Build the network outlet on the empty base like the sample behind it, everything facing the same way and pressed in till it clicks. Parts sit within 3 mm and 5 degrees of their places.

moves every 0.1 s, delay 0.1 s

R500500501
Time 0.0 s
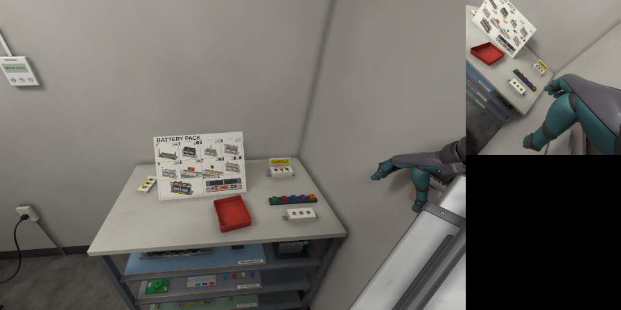C532 R605581345500600501479499598094t515490622i521603619m504605623r487605619l472601598e599548308

B500502499
B502509498
B504518496
B505527494
B507535492
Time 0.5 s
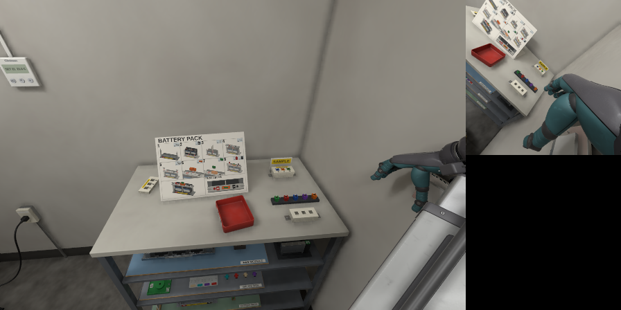C532 R602585342500600501478499598094t515490622i521603619m504605623r487605619l472601598e597553306

B509542491
B510549489
B511555487
B512559486
B513563486
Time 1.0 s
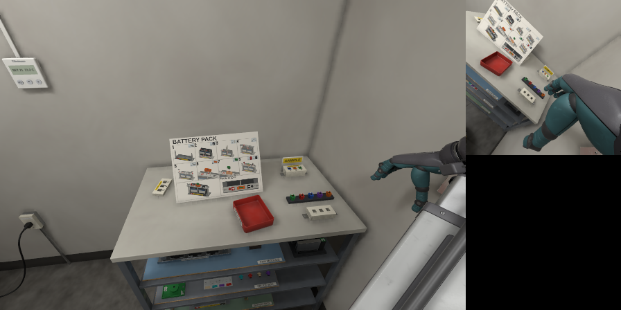C532 R600583341500600501479499598094t515490622i521603619m504605623r487605619l472601598e597551305

B514565486
B514566485
B514565484
B514565485
B513562486
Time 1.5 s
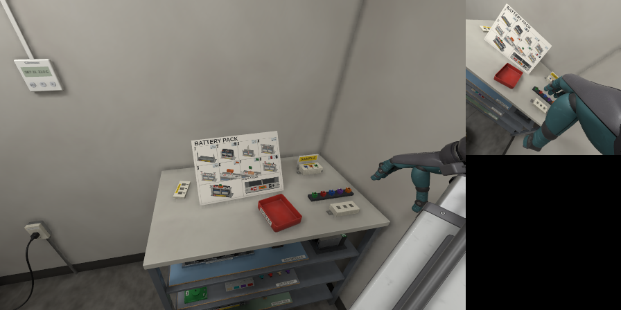C533 R602585341500600501478499598094t515490622i521603619m504605623r487605619l472601598e599553305

B512558487
R500500501 B511553488
B510548489
B508541490
B507533492
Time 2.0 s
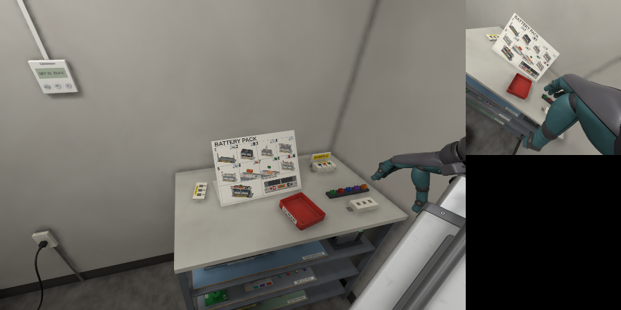C532 R603585341500600501479499598094t515490622i521603619m504605623r487605619l472601598e599552305

B505525494
B503516496
B501507499
hold
hold
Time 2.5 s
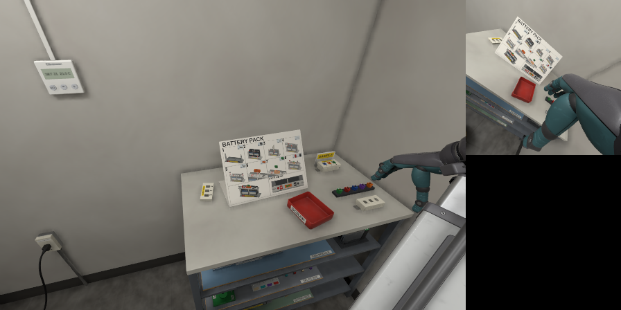C532 R607584344500600501478499598094t515490622i521603619m504605623r487605619l472601598e602552307

hold
hold
hold
Ri498500500m500490501r500496501
Ri497500500m500468497r500473503l501488505
Ri495500500m501443480r501445491l504462505
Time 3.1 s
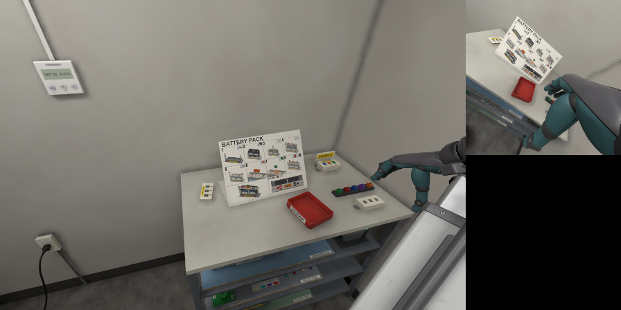C532 R605585346500600501478499597094t515490622i521603619m504604623r487605620l472601598e599552310

Rm502446469r503437468l508440489
Rm501464472r504452457l509445471
Rr503478467l507466470
Rm501494492r501493484l504488478
Rm501497493r500499495
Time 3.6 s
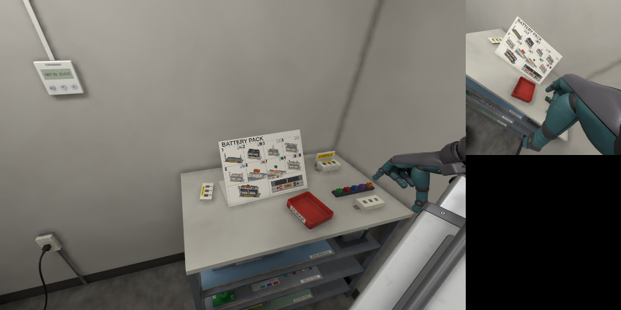C532 R605585346500600501478499597067t515490622i516603619m505540594r491533584l480536581e599552310

R500501503t500503500i499498501r500499497l502499495
R502504507500500499500t500506500i499495502
R506509513501501498500t500509500i499492502
R510515522501501497500t500511500i500490503
R514520530502501496500t500511500i500490502
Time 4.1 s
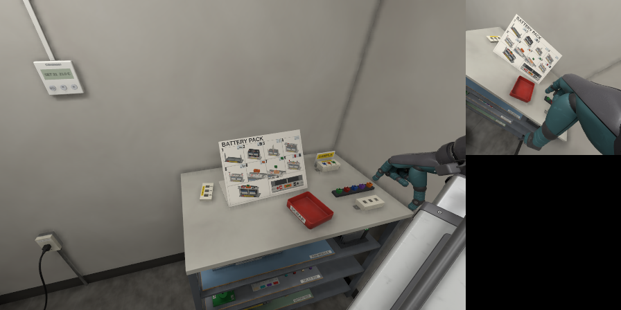C532 R606587349501600501478499598058t515496622i515599620m506537587r491531579l482532571e600554312

R517524535502502495500t500512500i500492502
R518526538502502495500t500511500i500492501
R519525539502501494500t500509500i500492501
R520525538503501494500t500506500i500490501
R521525538503501494500t500504500i500489500
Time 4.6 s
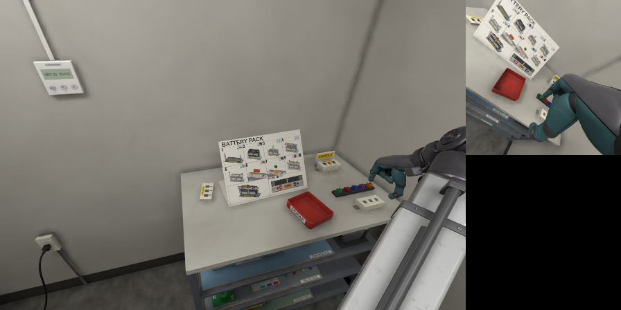C532 R616600368510599503480499598035t515512622i515585623m506537587r491531579l482532571e604564326

R523524537502500493500t500504500i500489500
R524524537501499493500t500505500
R524524536501499494500t500506500i500495500
R525525536502499494500t500507500
R526524535502498493500t501505498i501489498m500499499r500500498l501500499
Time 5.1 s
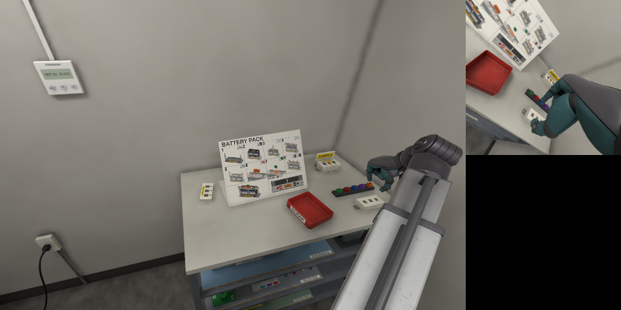C532 R629613388520598506480499598021t515519622i515572623m506537587r491531579l482532571e612575343

R526524535501498493500t500499500i499500500m500499500r500500499l501500500
R527524535501499494500t499500500
R527524535502499494500t501510498i501494499m500500499
R526524535502498494500t500503500i500502500m500501500l500500501
R526524535501498494500
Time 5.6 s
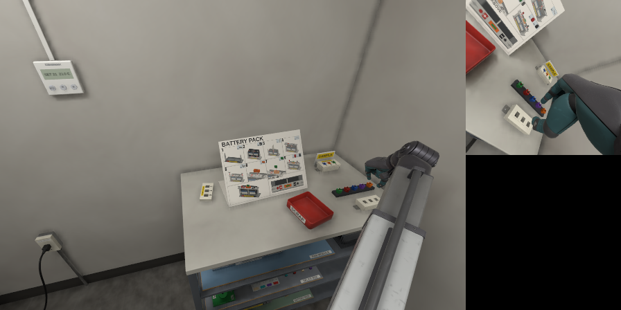C532 R645627407531595508477499597014t515524622i515568623m507536587r491532578l482532570e622586359

R526523533501499494500m500500501
R524521531501499495500
R520518526501499495500
R513512518
R507506510501500498500
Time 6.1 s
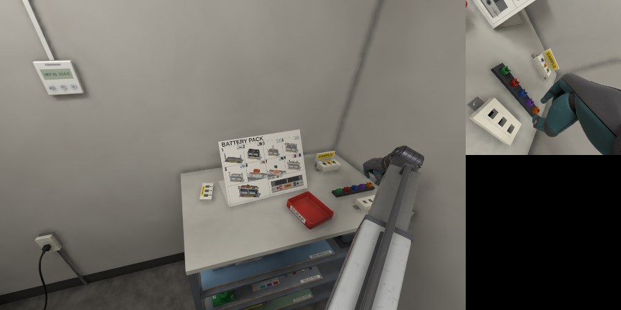C532 R659639423539591510474501597014t515525622i515570623m507536587r491532578l481532571e632597375

R503503505
hold
hold
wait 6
R499499501
hold
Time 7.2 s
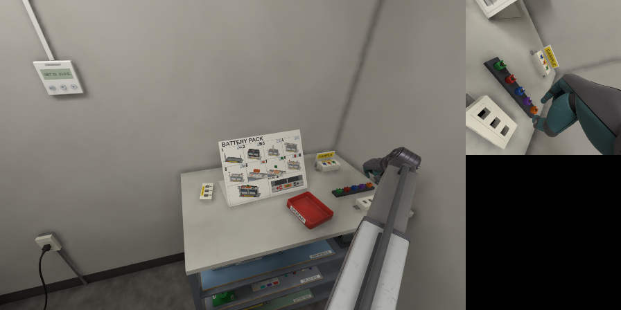C532 R661641426541591511474500597014t515525622i515570623m507536587r491532578l481532571e634598377

hold
R494502501
R487505502
R477509503
R468513504
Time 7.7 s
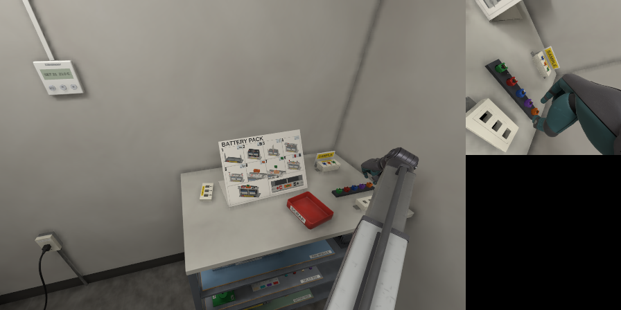C532 R658642426541591511474500597014t515525622i515570623m507536587r491532578l481532571e631599377

R461516504
R458517504500501500500
R459516504
R465514504
R475510503500500500500
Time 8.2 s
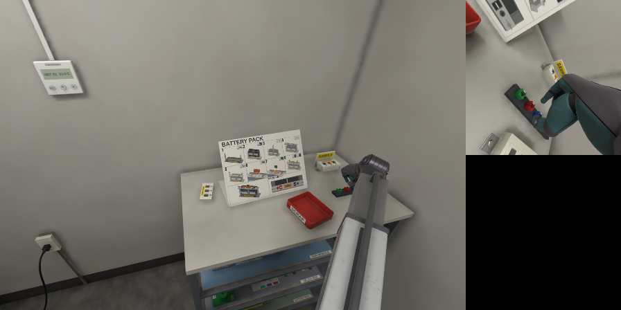C532 R638650428541591510475500597014t515525622i515570623m507536587r491532578l481532571e613607377

R485506502
R493503501500500500500
hold
hold
hold
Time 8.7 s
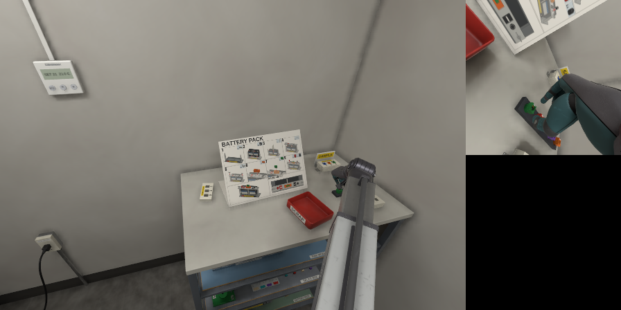C532 R630653429541590511475500597014t515525622i515570623m507536587r491532578l481532571e606610377

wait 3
R500504502
R500508503
R500512504
R500514503t500502500i500499500
R500512502t500505500i500496500
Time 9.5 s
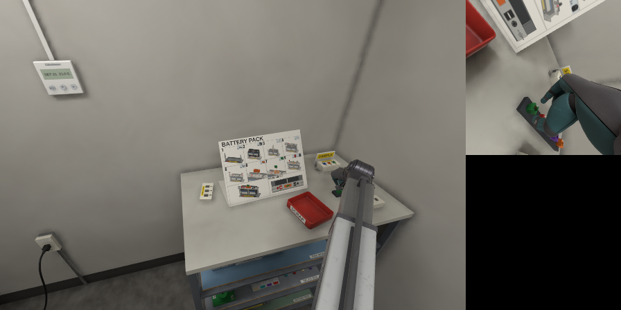C532 R631657430541591510475500597014t515525622i515570623m507536587r491532578l481532571e606612378

R500508501
R499504501t499504500i500496500
Rt500504500i501495499
Ri501495499
Rt500504500
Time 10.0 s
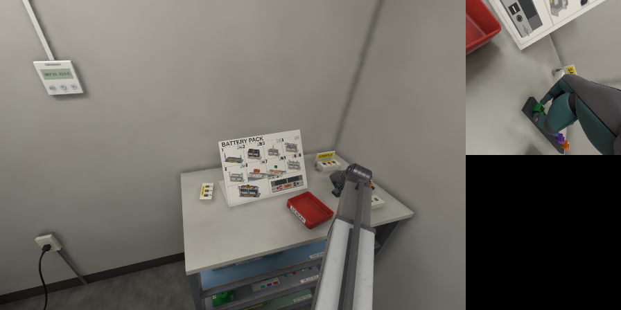C532 R631661430541591511475500597006t515530622i515565623m507536587r491532578l481532571e606616378

Rt500502499i500501500
Rt501510496i501494499m500499497r500499497l501500498
Rt502516494i502486497m500498496r500499496l502499496
Rt502517493i503482495m500498496r500499496
Rt502515494m500498496r500499496l502500496
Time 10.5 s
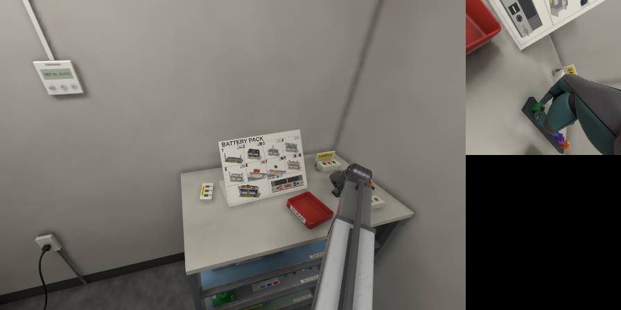C532 R631661430541591511475500597001t515534621i516564622m507535585r491531576l482531569e606616378

Ri502482495m500498496r500499496l502500496
R500499500t502516494m500498496r500499496
R500494500m500499496r500499496l501499496
R500488500m500499496r500499496l501499496
R503479499m500499496r500499496
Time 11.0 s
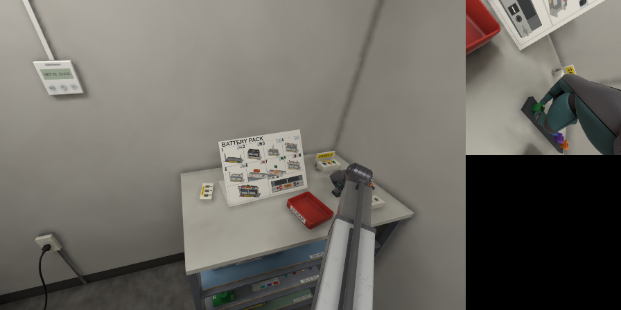C532 R631659430541590511475500597000t515534621i516563622m507532579r492530572l483531563e606615378

R509474497m500499496r500499496l500500497
R521479492m500499496r500499496
R533488487501500500500
R539495484m500500497r500500497l500501499
R540499483501500500500
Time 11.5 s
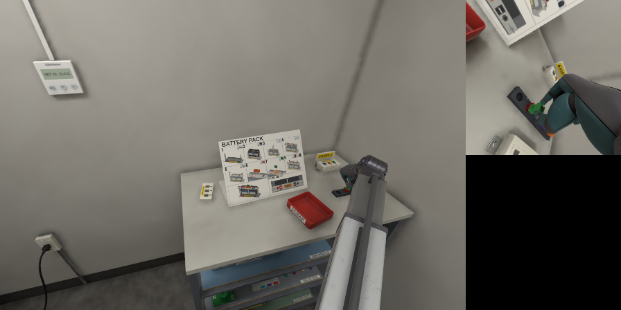C532 R640649426541590511475499597000t515534621i516563622m507531573r492528567l483530558e614606375

R541500483502500500500
R540500483m500501498r500501497
R535502485501500500500
R528505488
R516509493
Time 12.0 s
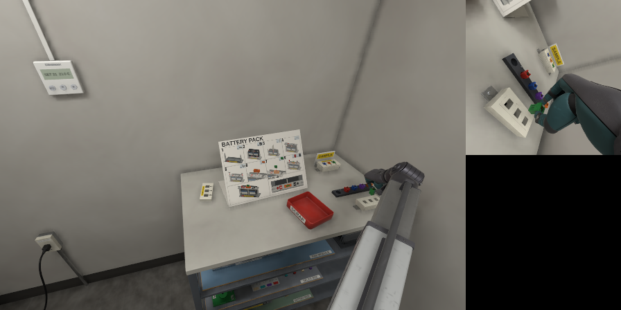C532 R662649417540590514475497597000t515534621i516563622m507532571r492529564l483531557e634607366

R505510499
R500507501
hold
hold
hold
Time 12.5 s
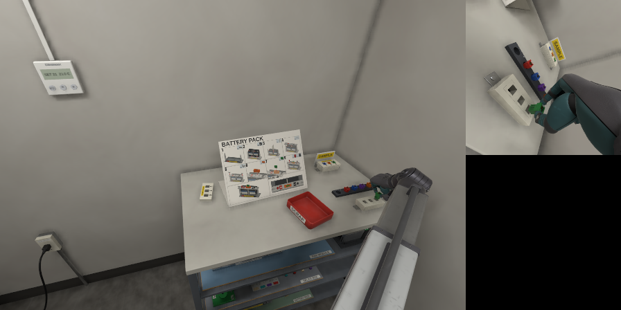C532 R666653415541590514475497597000t515534621i516563622m507532570r492529564l483531557e637610365

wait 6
R499501500
R499502500
R499503500
R499503500
R499502500
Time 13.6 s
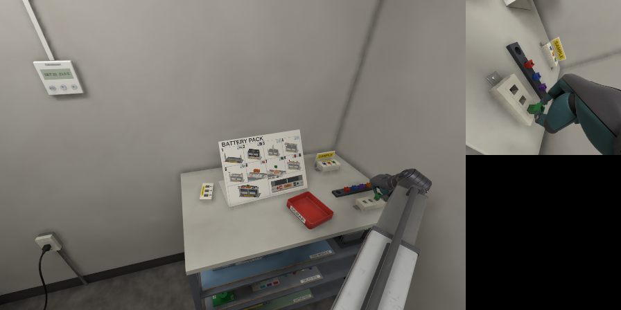C532 R666654414541590514475497597000t515534621i516563622m507532570r492529564l483531557e637610365

R499502501
R499502501
R499502501
R499503501t501515494
R499504501
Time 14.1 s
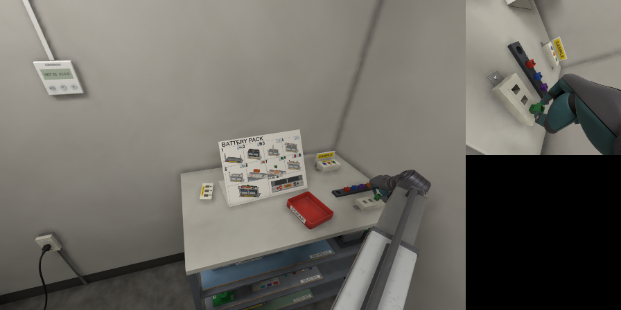C532 R666655414541590514475497597000t515534621i516563622m507532570r492529564l483531557e637611364

R499504501
R500504501
R500505500
R499504500
R499503501
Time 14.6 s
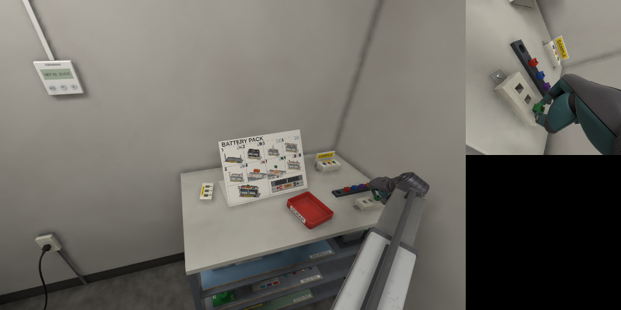C532 R666657414541590514475497597000t515534621i516563622m507532570r492529564l483531557e637614364

hold
hold
hold
Rt501508498i501491498r500500499
R499501501t499500500i500499500r500500501l499500500
Rt500499500i500501500r499500500l499500500
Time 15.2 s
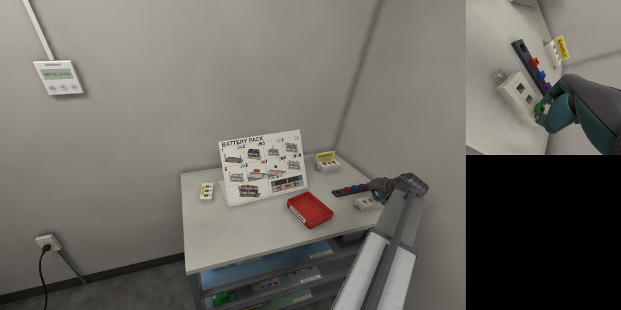C532 R666658414541590514475497597000t515533621i516563622m507532570r492529564l483531557e637614365

Rr500500499l501500500
Rt500499500i500501500r500500499l501500500
R499499500i500501500
R499493500t500496500i500504500
R499487502
R497488509t500496500i500503500m500500503r500500502l500500502
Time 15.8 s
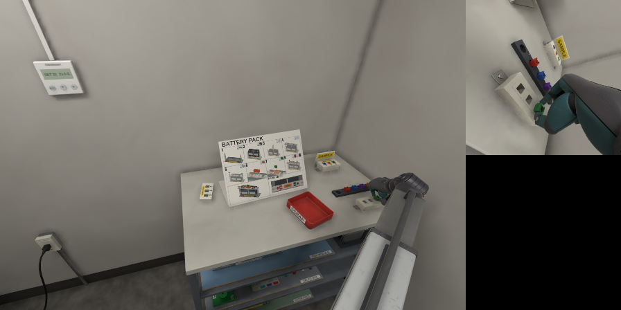C532 R666657414541590514475497597004t514531621i515566623m507533570r492529564l482531556e637613364

R495494516t501496500i500502500m500502506r499501505l500499505
R495500516m500502510r499501506l500501509
R496505511m500501505l500500506
R498507505i499501500m500500507r500500506l501500506
R499506502t500499501m499502507r500500505l500501507
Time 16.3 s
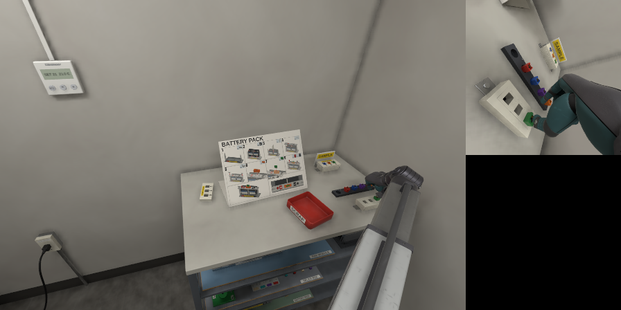C532 R664655420541590514475497597012t515526621i516569623m507534579r492530571l482531563e636611370

R499506501m499502507r500500505
R499507501m500501503r500501503l500502504
R500509501t502497501m500501502
R501510501r500501501l500501501
Rt505495502
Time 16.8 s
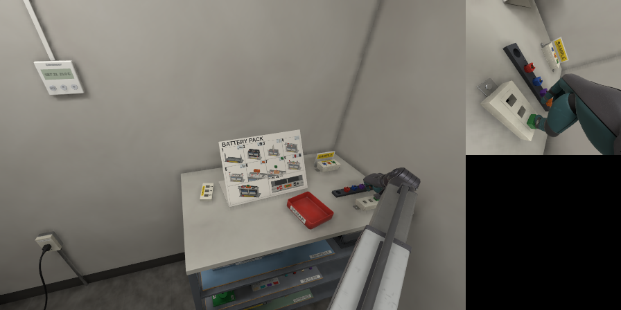C532 R664657421541590514475497597011t511528621i515570623m506535585r492531577l482532569e636614371

Rt506495502
Rt507494503
Rt508493503
Rt509493503
R502508501t510492503
R502507501t510492503
R502501501t511491503
R503495503t512490503
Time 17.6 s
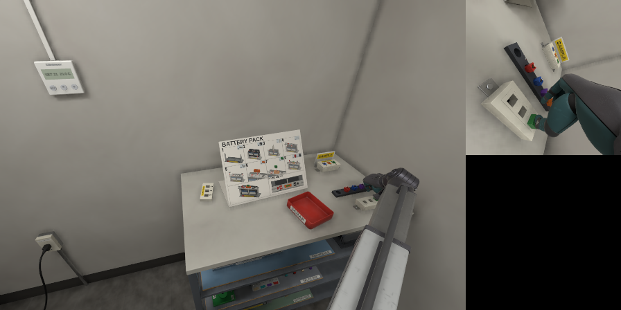C532 R664657421542590513475497597011t512527621i515570623m506536586r492531578l482532570e636614371

R508492515t511491503
R513490527500500499500
R516494536499500497500t501498500
R516499540499500497500t496505499
R513501531499500498500t492507498
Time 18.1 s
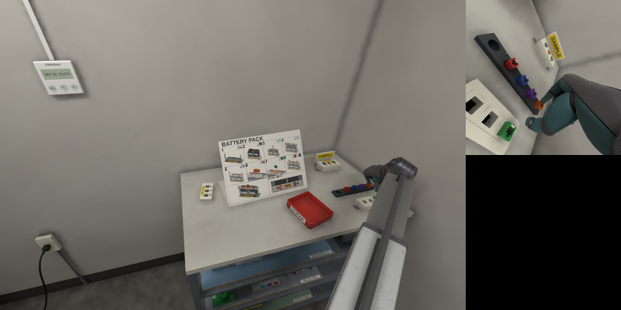C532 R670653433543589512475499597022t524517624i515570623m506536586r492531578l482532570e640610381

R507500519t492507498l501500501
R502500509500500499500
hold
Rt499501500
hold
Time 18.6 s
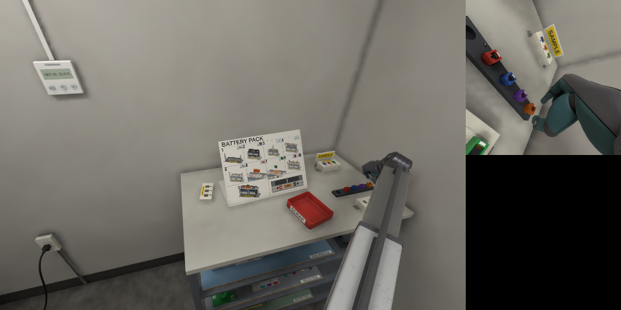C532 R673654440545589511475500597015t515524622i515570623m506536586r492531578l482532570e644610390

hold
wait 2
R500503501
R501507502
R502512503
R501514503t500502500i501498500
